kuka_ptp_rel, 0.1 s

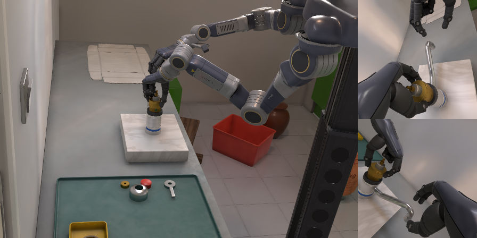R joints 69 74 -103 95 92 -23 -22, 548 -210 208, 27 21 -94, 74 58 34, 46, tips 15 16 124, 24 77 126, 6 78 126, -10 40 67, -22 40 59. L joints -51 40 41 83 -8 -81 -31, 535 -38 178, 0 1 -100, -77 63 1, 42, tips 15 -18 124, 24 -75 125, 6 -75 125, -10 -40 58, -21 -40 53. Torso joints 694. Base. Camera 375 1434 884, 4 -89 -46, -99 -11 11

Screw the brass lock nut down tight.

R: PTP_REL {A1 -0.02, A2 0.06, A3 0.02, A4 0.02, A5 -0.01, A6 -0.02, A7 0.08}
R: GRIP(46.0)
L: PTP_REL {A1 4.70, A2 2.87, A3 -2.00, A4 -5.55, A5 4.26, A6 -5.17, A7 -11.26}
L: GRIP(27.4)
